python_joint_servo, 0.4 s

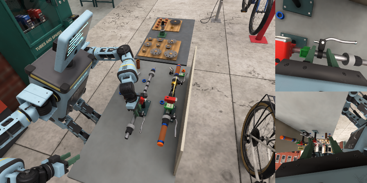R joints 101 105 -71 107 -33 79 82, 358 -432 229, 17 78 -60, -97 1 -25, 52. L joints 130 4 -100 79 -91 79 75, 564 -42 151, 26 -1 -97, -1 -100 0, 36. Torso joints 389. Base. Camera 798 -620 987, -25 65 -72, 95 30 -6
right.servo_j([1.758, 1.832, -1.234, 1.870, -0.575, 1.371, 1.424])
right.gripper.move(0.052)
left.servo_j([2.266, 0.066, -1.746, 1.381, -1.596, 1.378, 1.313])
left.gripper.move(0.036)
torso.move(0.389)
base.move(0.000, 0.000, 0.000)

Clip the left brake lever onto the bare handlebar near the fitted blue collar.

right.servo_j([1.760, 1.833, -1.228, 1.872, -0.574, 1.374, 1.429])
left.servo_j([2.379, 0.185, -1.682, 1.522, -1.445, 1.484, 1.287])
torso.move(0.387)
